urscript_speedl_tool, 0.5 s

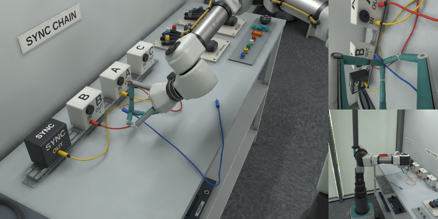R -114 661 769, -68 67 29, 46 71 -54, 2, tips 0 -6 164, 8 2 168, -8 2 168. Base. Camera 714, 0 64 77, 100 0 0

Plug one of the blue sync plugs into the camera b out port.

speedl(in_tool([-0.016, -0.014, 0.074, 0.01, -0.17, -0.11]), a=5)
rq_move(255)
set_thumb([0.000, 0.000, 0.000])
set_index([0.000, 0.000, 0.000])
set_middle([0.000, 0.000, 0.000])
set_base([0.000, 0.000, 0.000])
